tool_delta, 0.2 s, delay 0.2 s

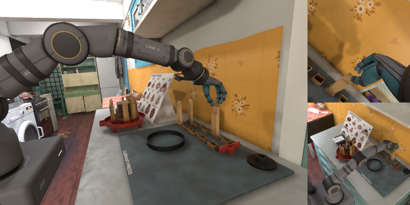R 225 131 547, 21 97 7, 92 -23 31, 17, tips 13 24 104, 18 54 105, 4 54 105. Base. Camera 282, -2 20 98, 100 8 0

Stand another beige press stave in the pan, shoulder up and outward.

R501499506t500500500m500500500 B500500500
